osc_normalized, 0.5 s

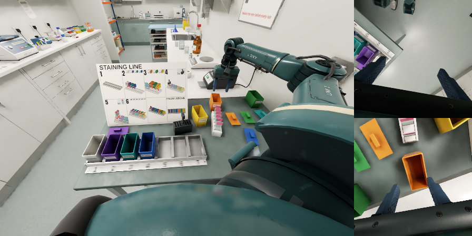R 436 -571 124, 1 0 -100, 65 76 1, 58. L 346 233 282, 0 0 -100, 0 100 0, 110. Base. Head -34 45. Camera 97 -46 468, 59 -40 -70, -57 -82 0

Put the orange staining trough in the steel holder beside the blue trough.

[0.017, 0.062, -0.097, 0.000, -0.001, 0.014, -0.24, 0.000, 0.000, 0.000, 0.000, 0.000, 0.000, -1.00, 0.000, 0.000, 0.000, 0.000, 0.000]
